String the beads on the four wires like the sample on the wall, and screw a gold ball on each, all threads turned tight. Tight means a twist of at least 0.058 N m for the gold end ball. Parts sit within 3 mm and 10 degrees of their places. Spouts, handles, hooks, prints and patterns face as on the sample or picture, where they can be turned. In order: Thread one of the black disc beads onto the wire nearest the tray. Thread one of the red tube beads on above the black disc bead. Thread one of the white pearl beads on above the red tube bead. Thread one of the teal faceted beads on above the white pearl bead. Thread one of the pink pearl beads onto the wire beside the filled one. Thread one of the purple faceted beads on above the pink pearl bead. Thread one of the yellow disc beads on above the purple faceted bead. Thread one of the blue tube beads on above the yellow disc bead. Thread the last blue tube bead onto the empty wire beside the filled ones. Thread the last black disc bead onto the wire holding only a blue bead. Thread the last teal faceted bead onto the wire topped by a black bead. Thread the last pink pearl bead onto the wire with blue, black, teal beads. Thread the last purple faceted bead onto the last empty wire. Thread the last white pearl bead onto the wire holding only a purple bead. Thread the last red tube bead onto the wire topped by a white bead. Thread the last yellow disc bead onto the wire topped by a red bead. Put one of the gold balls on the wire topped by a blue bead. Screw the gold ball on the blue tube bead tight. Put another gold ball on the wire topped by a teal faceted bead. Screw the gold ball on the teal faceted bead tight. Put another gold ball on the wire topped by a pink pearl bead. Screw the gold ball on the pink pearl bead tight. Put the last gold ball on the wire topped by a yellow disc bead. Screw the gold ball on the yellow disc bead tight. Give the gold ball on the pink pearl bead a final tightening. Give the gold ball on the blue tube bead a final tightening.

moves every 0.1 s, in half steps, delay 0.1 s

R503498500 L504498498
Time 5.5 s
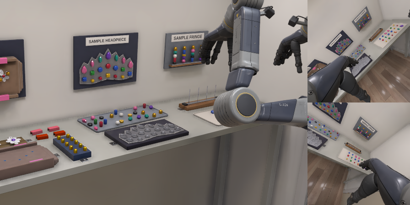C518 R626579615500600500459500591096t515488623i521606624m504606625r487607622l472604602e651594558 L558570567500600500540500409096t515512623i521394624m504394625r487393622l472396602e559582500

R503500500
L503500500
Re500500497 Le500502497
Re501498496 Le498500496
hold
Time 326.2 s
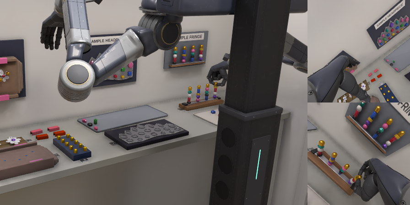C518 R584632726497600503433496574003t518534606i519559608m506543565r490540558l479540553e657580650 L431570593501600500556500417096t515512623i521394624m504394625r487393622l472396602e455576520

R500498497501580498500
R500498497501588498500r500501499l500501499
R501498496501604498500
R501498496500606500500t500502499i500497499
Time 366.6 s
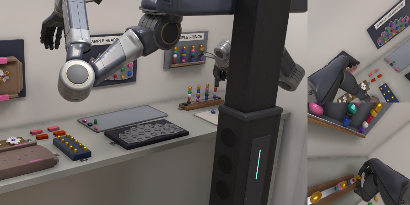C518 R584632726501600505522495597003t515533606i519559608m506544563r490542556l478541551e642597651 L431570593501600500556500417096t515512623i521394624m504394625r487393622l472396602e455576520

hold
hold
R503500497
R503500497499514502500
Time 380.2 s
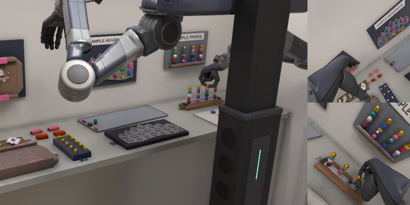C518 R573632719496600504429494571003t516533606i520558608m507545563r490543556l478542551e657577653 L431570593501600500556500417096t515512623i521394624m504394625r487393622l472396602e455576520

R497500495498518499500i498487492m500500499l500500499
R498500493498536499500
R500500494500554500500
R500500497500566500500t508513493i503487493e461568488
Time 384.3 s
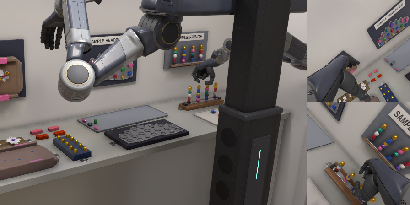C518 R565627713497600503416496554013t517527606i517566608m507544574r490541566l478539560e655576657 L431570593501600500556500417096t515512623i521394624m504394625r487393622l472396602e455576520

R485502493500422503500
R485504490502426501500
R489510491502444501500
R495518493500466500500
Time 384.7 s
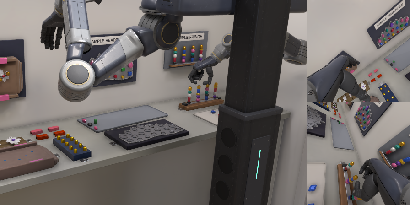C518 R562627711495600500400495497013t517527606i517566608m507544574r490541566l478539560e649575665 L431570593501600500556500417096t515512623i521394624m504394625r487393622l472396602e455576520

R500520494500484500500
R501514498
R503508500
hold
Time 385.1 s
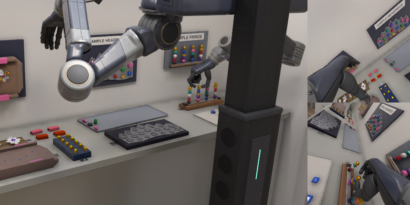C518 R561631711495600499402495481013t517527606i517566608m507544574r490541566l478539560e646577668 L431570593501600500556500417096t515512623i521394624m504394625r487393622l472396602e455576520

hold
Rt500501500i500499500
Rt500505500i500495500
hold
R500498497i500495500
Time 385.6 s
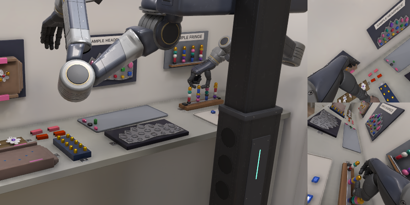C518 R561632711495600499402495481009t517530606i518564608m507544574r490541566l478539560e646578668 L431570593501600500556500417096t515512623i521394624m504394625r487393622l472396602e455576520

Ri500495500
Rt500497500i500495500
R501500498500504500500i501495500
R501500498500524500500t500501499i500499499e514496486
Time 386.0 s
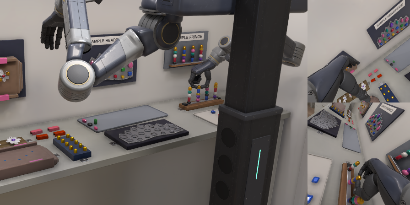C518 R561632711495600499402495482006t517530607i518559608m507544574r490541566l478539560e646578668 L431570593501600500556500417096t515512623i521394624m504394625r487393622l472396602e455576520

R503500500500550500500t501505498i501497497m500500499r500500498l501500498
R506498500500566500500t501507498i501496497m500500497r500500497
R504498498500572500500l501500497
R503500497500574500500t501505498i501494497m500500497r500500497
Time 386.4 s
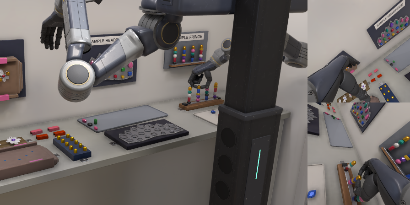C518 R562632711496600501402495521004t516532606i519558607m507544572r490541564l479539558e651577662 L431570593501600500556500417096t515512623i521394624m504394625r487393622l472396602e455576520

R503500497500572500500t502505498m500500497r500500497l501500498
R501500498499572502500i500494498m500500497l500500498
R503500500500580500500t505504498m500500497r500500497l500500498
R503500497500586500500
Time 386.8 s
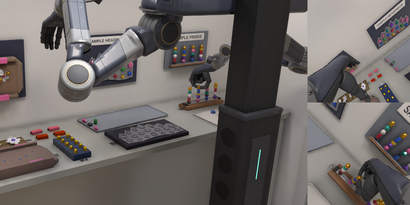C518 R562632711496600503428495569003t514533606i518559608m507544568r490541561l479540555e653581655 L431570593501600500556500417096t515512623i521394624m504394625r487393622l472396602e455576520

R500498497500582500500i501493497m500500497r500501497l500501498
R500500497500570500500
R503500497501544498500
Rt505505497i501494497m500501498r500501498l500501498
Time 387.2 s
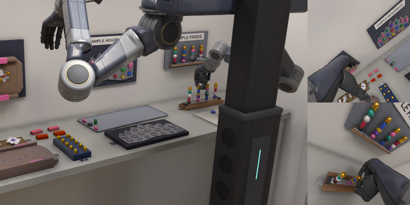C518 R562632711498600505476494597003t514533607i518558608m507544565r490541558l479540553e641599650 L431570593501600500556500417096t515512623i521394624m504394625r487393622l472396602e455576520

hold
hold
R498500496498530499500m500501499r499501499l500501499
R498500496498554499500e442534516
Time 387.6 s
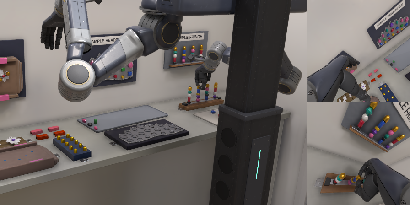C518 R563632711499600506482494598003t515533607i518558608m507545564r490542557l478541551e639600650 L431570593501600500556500417096t515512623i521394624m504394625r487393622l472396602e455576520

R497500495500538500500
R495502496500514500500
R498502496
hold
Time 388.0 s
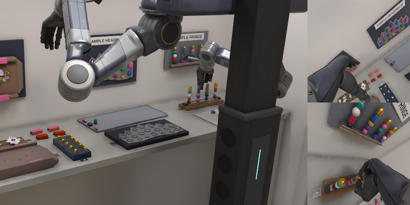C518 R563632711500600506505494600004t514533607i518558608m507546563r489543556l478542551e632605651 L431570593501600500556500417096t515512623i521394624m504394625r487393622l472396602e455576520

hold
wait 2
R497498497t503502499i500497499
R497498497498494499500t500499500i500499500
R498500499498470499500t500498500i500501500
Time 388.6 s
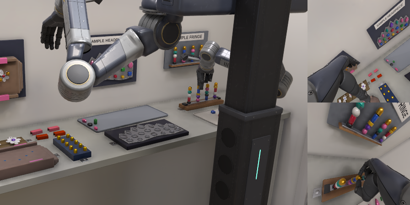C518 R563631711500600506505494600004t514533607i518558608m507546563r489543556l478542551e631605651 L431570593501600500556500417096t515512623i521394624m504394625r487393622l472396602e455576520

R498502499498440499500t501497500i500503499e559464492
R498502499498418499500t501496499i500504499
R500502500497406500500t503500499i500498499m499498510r501498509l501497508
R503502500499410502500t503508497i501493497e570402525
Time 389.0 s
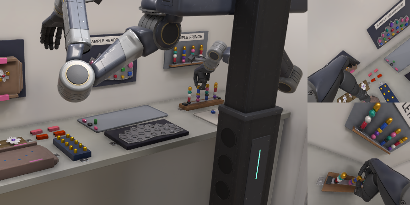C518 R562632711499600505465495593009t514530607i518561608m507546563r489543556l478542551e642597651 L431570593501600500556500417096t515512623i521394624m504394625r487393622l472396602e455576520

R503500500500418503500t504514495i502487495m500499505r500499505l501498504
R502498501499424502500t501501500i500500501m500500504r500500503l500500503
R502498501500426500500t500504498i501495498m500500501r500500501l500500501e506444539
R500498500502426501500t499509496i502490495m500500499r500500498l500501499
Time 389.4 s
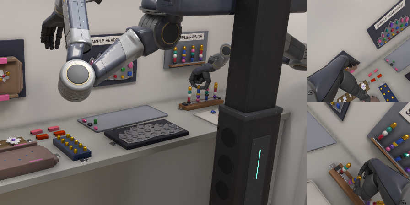C518 R562632711496600502416496554004t519532606i518559608m506543571r490541564l479539557e654576658 L431570593501600500556500417096t515512623i521394624m504394625r487393622l472396602e455576520

R500498500500426503500t500512494i503487492m500500497
R499498502499428502500m500500497l501501497
R498498499500430500500t498514493i501486492m500500497r500500497l501501498
R498498499502454501500m500500497l501501498
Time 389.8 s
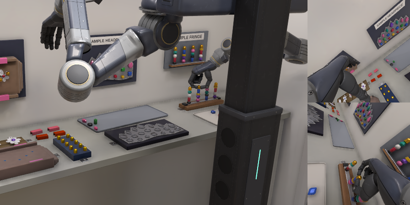C518 R561632711495600500400495501002t520533606i523557608m506543570r490541562l479540556e650574665 L431570593501600500556500417096t515512623i521394624m504394625r487393622l472396602e455576520

R499498502i497489493m500500497r500500497l500500498e488498514
Rm500500497r500501497l500500498e496494507
R499500504500502500500
R500500513500518500500m500500497r500501498l500501498
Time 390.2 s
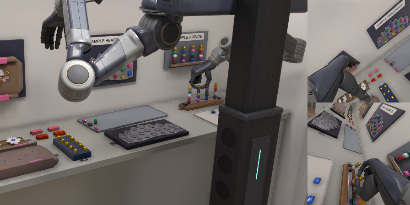C518 R561632709495600499402495481002t518533607i519557608m506543566r490541559l479541554e647574669 L431570593501600500556500417096t515512623i521394624m504394625r487393622l472396602e455576520

R500500513500536500500
R502500513501554498500i503488492m500501498r499501498l500501498
R502500513501566498500e529486472
R504500514501572498500
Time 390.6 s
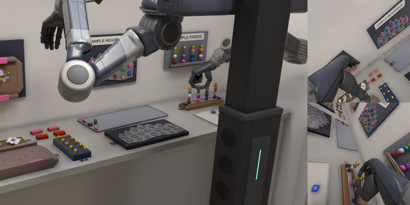C518 R561632709495600500400495504002t516533607i518557608m506544563r490542557l478542552e650575664 L431570592501600500556500417096t515512623i521394624m504394625r487393622l472396602e455576520

R507500514500572500500
R508498512502572501500
R510498513502570501500t503513492i502491495m500501500r500501500
R511496512500570500500t504514492i502490495
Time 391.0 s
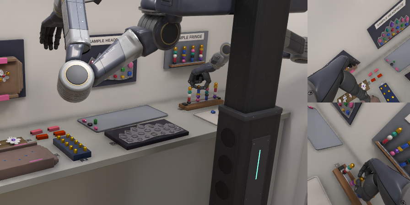C518 R560632709496600502416495554000t515535606i519554606m506544563r490542556l478542551e654574659 L431570592501600500556500417096t515512623i521394624m504394625r487393622l472396602e455576520

R512496510501572498500
R514494512501564498500t502513493i502490495
R515494510503552500500t501510495i501494497
R515496510503534500500t499502499i500498499
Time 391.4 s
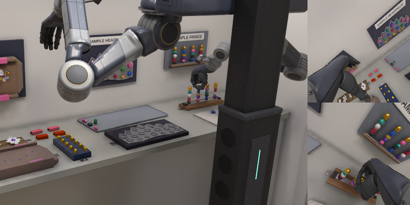C518 R560632709497600504451495587000t519539604i520550605m506545563r490543556l478542551e648589654 L431570593501600500556500417096t515512623i521394624m504394625r487393622l472396602e455576520

Rt499494501i499508501m500499505r500498503l501498502
Rt499489501i498516502m500498507r500499503l500499503
Rt499491501i497518502m500500505r500498507l501498506
Rt500493501i497519503m500500502r500499504l500499504
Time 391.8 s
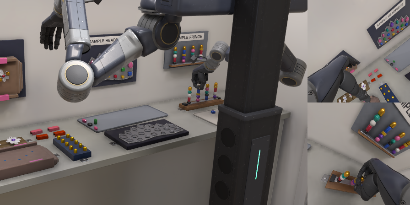C518 R560632709498600505463495593000t518535605i520552604m506544567r490542558l478541553e645593653 L431570593501600500556500417096t515512623i521394624m504394625r487393622l472396602e455576520

R512498508t500497501i497514502m500500505
Rt500498501i500502501r500500502l500500502
Ri500496501
Rm500500502r500500502
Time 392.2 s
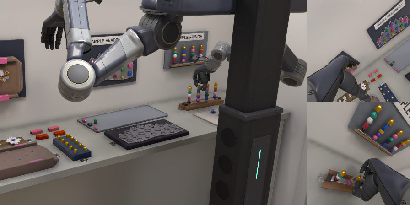C518 R563632711498600505464494593015t518528606i517572608m506544572r490541562l478540557e645593653 L432570593501600500556500417096t515512623i521394624m504394625r487393622l472396602e455576520

Ri500497500r500500502l501500502
hold
hold
R501476498t500499500i500501500r500499501
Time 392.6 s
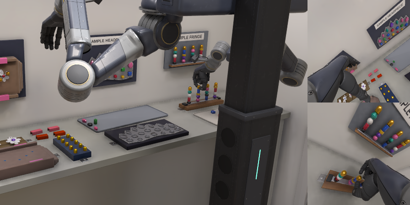C518 R562632711498600505464494593013t518527607i517567608m506543574r490541565l479539559e645593653 L431570593501600500556500417096t515512623i521394624m504394625r487393622l472396602e455576520

R505450494
R518422476498496499500
R532404456498490499500t499496500i499504500e540456500
R546418437500486500500t498490500i499509499e553456469
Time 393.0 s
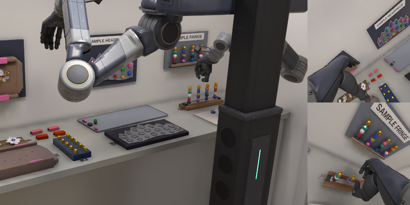C518 R564619707498600505462495592014t518526606i517568608m506543574r490540566l479540560e647590655 L431570593501600500556500417096t515512623i521394624m504394625r487393622l472396602e455576520

R552444429500484500500e555466439
R541472443499488502500
R525494464499492502500t500498500
R511504483
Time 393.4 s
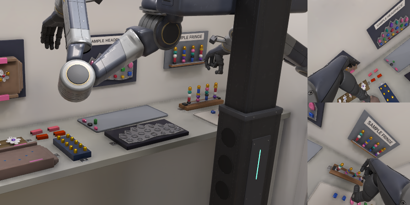C518 R574608695497600505453494588028t516517607i516576607m506543574r490540566l479540560e658583644 L431570592501600500556500417096t515512623i521394624m504394625r487393622l472396602e455576520

hold
hold
R503500500
hold
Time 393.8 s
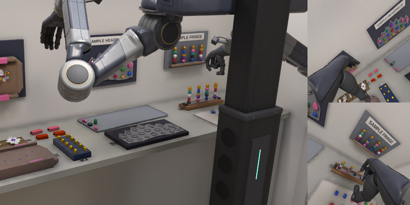C518 R574609694497600505452495588028t516517607i516577607m506543574r490540566l479540560e659583641 L431570593501600500556500417096t515512623i521394624m504394625r487393622l472396602e455576520

hold
hold
R504498498
hold
hold
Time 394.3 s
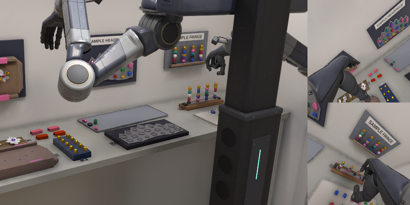C518 R575609694497600505452495588028t516517607i516577607m506543574r490540566l479540560e659582640 L431570593501600500556500417096t515512623i521394624m504394625r487393622l472396602e455576520

R501500498
hold
hold
hold
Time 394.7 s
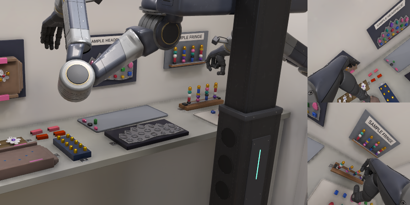C518 R575609694497600505452495588028t516517607i516577607m506543574r490540566l479540560e659582640 L431570593501600500556500417096t515512623i521394624m504394625r487393622l472396602e455576520

hold
hold
hold
hold
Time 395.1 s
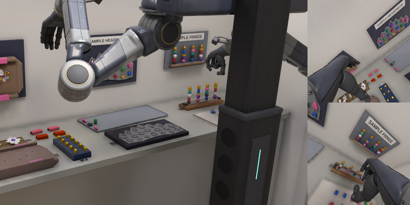C518 R575609694497600505452495588028t516517607i516577607m506543574r490540566l479540560e659582640 L431570593501600500556500417096t515512623i521394624m504394625r487393622l472396602e455576520

done
